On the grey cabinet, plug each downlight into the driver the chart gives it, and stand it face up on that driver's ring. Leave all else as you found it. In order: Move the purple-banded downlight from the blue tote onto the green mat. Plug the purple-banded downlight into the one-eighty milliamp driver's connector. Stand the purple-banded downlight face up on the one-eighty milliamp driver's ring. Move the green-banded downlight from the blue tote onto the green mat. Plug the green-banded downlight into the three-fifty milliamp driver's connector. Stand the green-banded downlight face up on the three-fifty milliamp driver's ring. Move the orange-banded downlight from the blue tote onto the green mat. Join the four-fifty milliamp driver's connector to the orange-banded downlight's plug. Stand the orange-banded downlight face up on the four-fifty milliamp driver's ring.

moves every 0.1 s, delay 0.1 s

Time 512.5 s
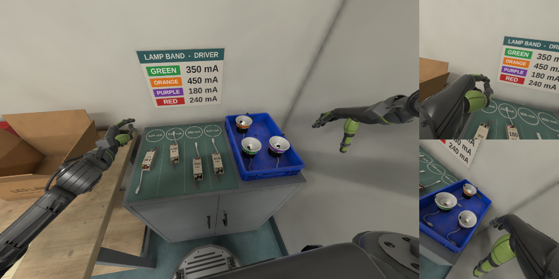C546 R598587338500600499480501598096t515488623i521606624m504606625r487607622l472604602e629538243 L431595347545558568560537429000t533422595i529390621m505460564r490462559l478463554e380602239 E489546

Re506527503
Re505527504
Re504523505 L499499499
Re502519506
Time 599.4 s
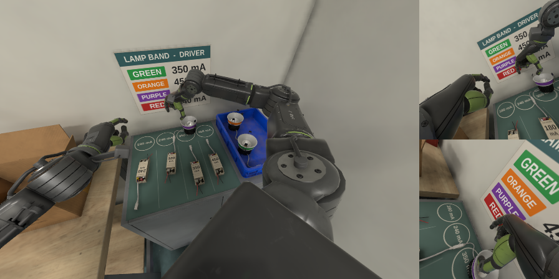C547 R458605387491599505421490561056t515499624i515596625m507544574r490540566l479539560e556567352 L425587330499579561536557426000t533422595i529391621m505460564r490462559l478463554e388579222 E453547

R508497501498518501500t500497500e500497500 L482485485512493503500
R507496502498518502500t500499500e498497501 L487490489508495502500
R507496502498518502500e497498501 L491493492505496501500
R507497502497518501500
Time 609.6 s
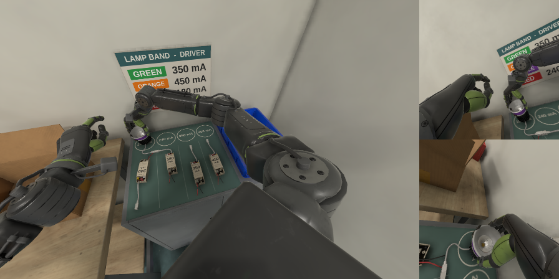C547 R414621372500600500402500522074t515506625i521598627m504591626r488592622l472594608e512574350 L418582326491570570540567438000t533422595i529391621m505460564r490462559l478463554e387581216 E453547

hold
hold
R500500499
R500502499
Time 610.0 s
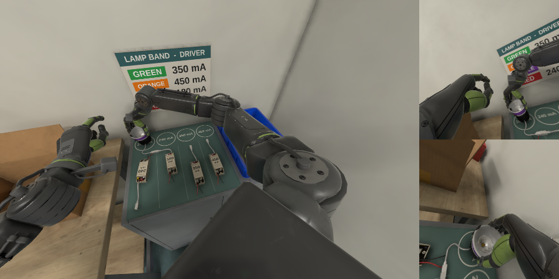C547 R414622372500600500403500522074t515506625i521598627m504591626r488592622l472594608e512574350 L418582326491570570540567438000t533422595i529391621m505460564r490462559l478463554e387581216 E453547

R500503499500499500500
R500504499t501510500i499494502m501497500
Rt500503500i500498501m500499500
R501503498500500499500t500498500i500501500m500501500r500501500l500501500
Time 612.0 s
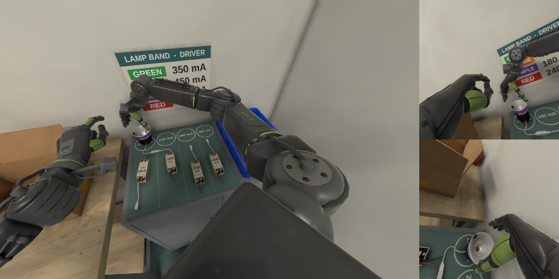C547 R414609372500600500402500521096t515491624i521602626m504603626r487604622l472602604e511568351 L418582326491570570540567438000t533422595i529391621m505460564r490462559l478463554e387581216 E453547

R500477498
R500485498
R501492499
hold
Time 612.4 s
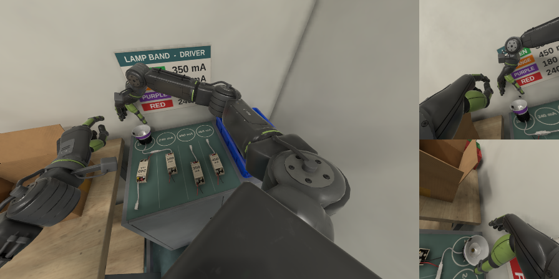C547 R414602372500600500402500521096t515491624i521602626m504603626r487604622l472602604e511565352 L418582326491570570540567438000t533422595i529391621m505460564r490462559l478463554e387581216 E453547

hold
hold
R502498495
R505496491
R509494484
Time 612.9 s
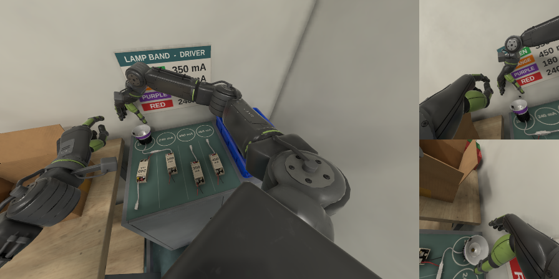C547 R415601371500600500402500521096t515491624i521602626m504603626r487604622l472602604e512565352 L418582326491570570540567438000t533422595i529391621m505460564r490462559l478463554e387581216 E453547

R512491479
R515489474
R517488472e517494504
R516489473
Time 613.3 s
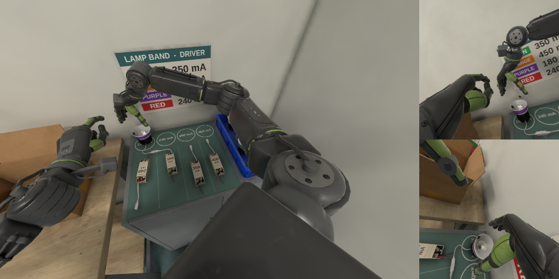C547 R421597361500600501402500521096t515491624i521602626m504603626r487604622l472602604e520564354 L418582326491570570540567438000t533422595i529391621m505460564r490462559l478463554e387581216 E453547

R514490476
R510493482
R506495489
R502497494
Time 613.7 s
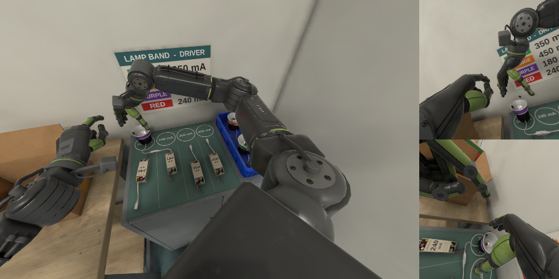C547 R426594354500600501402500521096t515491624i521602626m504603626r487604622l472602604e523562355 L418582326491570570540567438000t533422595i529391621m505460564r490462559l478463554e387581216 E453547

hold
hold
B500499499
B497494490
B493485473
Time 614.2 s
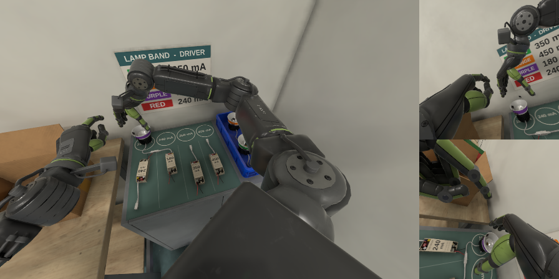C547 R426594353501600500402500521096t515491624i521602626m504603626r487604622l472602604e525562355 L418582326491570570540567438000t533422595i529391621m505460564r490462559l478463554e388581218 E453547

B488475455
L508498502500500501500 B484468444
B482465440
L503499500 B484467444
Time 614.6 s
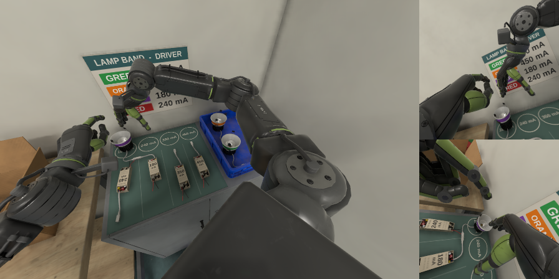C547 R427594354501600500402501521096t515491624i521602626m504603626r487604622l472602604e530562355 L419582326491570571540568438000t533422595i529391621m505460564r490462559l478463554e390581221 E453547

B487474455
B492485472
R493499494
hold
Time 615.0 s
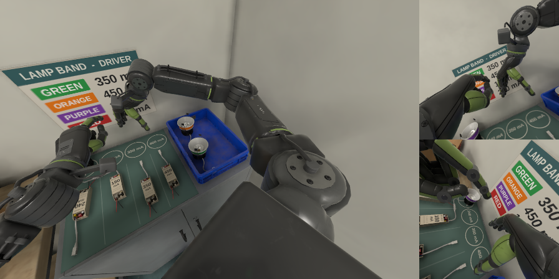C547 R424594352500600500402500521096t515491624i521602626m504603626r487604622l472602604e520562353 L417581325490570570540568438000t533422595i529391621m505460564r490462559l478463554e384581214 E453547

hold
hold
hold
hold
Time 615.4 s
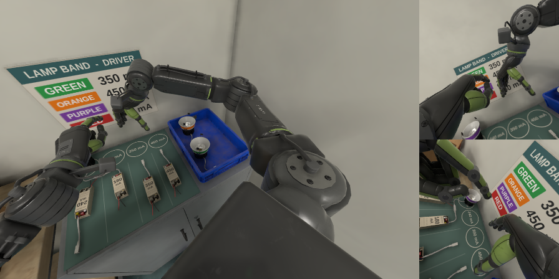C547 R426594354501600500402501521096t515491624i521602626m504603626r487604622l472602604e525562355 L418582326491570571540567438000t533422595i529391621m505460564r490462559l478463554e388581217 E453547

hold
hold
hold
L499499498 E506500
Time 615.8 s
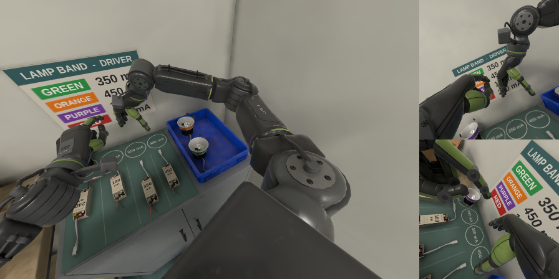C547 R426594353500600500402500521096t515491624i521602626m504603626r487604622l472602604e523562355 L418582326491570571540568438000t533422595i529391621m505460564r490462559l478463554e387581216 E453547

E527501
E557503
E583504
E593505
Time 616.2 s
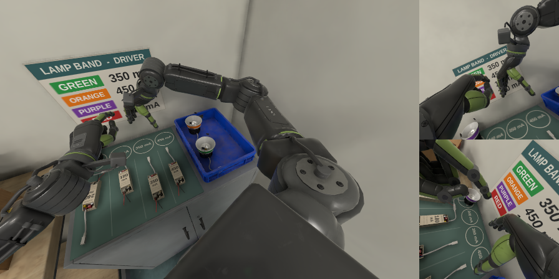C547 R443594363500600500406500535096t515491624i521602626m504603626r487604622l472602604e540562350 L432582336501570571531568433000t533422595i529391621m505460564r490462559l478463554e386581232 E461547

E580504
E551503
hold
hold
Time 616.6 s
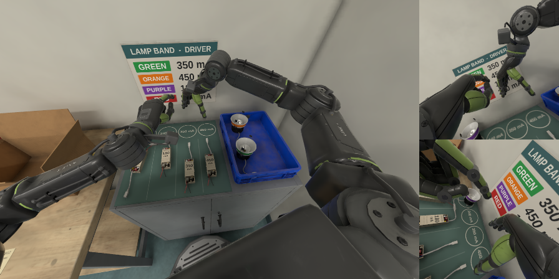C548 R487594374501600500422500562096t515491624i521602626m504603626r487604622l472602604e575562332 L467581352523570567509568427000t533422595i529391621m505460564r490462559l478463554e391581268 E479548

hold
hold
hold
hold
R505499496499499501500 L494499497500499500500
